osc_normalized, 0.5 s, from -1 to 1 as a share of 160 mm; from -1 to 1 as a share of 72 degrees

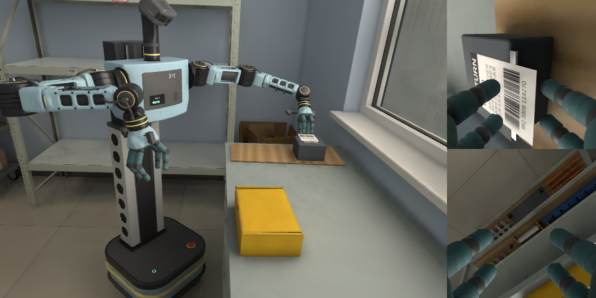R 401 -288 930, 17 14 -98, -2 99 14, 50, tips 19 -33 131, 19 33 131, -19 33 131, -19 -33 131. L 514 511 869, 44 -55 -71, -44 55 -71, 35, tips 19 25 131, 19 -27 131, -19 -26 131, -19 26 131. Base. Camera 1054 -765 1331, -58 72 -38, 77 64 3

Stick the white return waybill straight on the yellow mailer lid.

[0.000, 0.000, 0.000, 0.000, 0.000, 0.000, 0.10, 0.000, 0.000, 0.000, 0.000, 0.000, 0.000, 0.000, 0.000, 0.000, 0.000, 0.000, 0.000, 0.000, 0.000, 0.000, 0.000, 0.000, 0.000, 0.71, 0.000, -0.053, 0.000, 0.000, 0.039, -0.002, 0.000, 0.032, 0.000, 0.000, -0.039, 0.000, 0.000, 0.000, 0.000]
